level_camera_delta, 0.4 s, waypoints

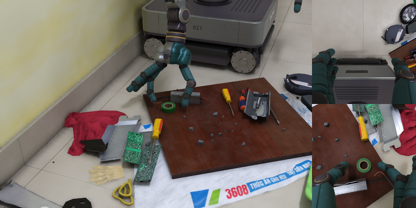R 28 887 1496, -14 89 -44, -95 0 31, 111, tips 0 -74 235, 37 164 206, 0 65 237, -37 164 207. L 683 625 1958, 0 100 0, -39 0 -92, 202, tips 0 120 232, 37 -117 234, 0 -117 234, -37 -117 234. Camera 963, -1 52 85, 100 3 0

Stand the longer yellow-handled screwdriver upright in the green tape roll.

R501529500499500500483t500512497m500495498 L500500500500500500500
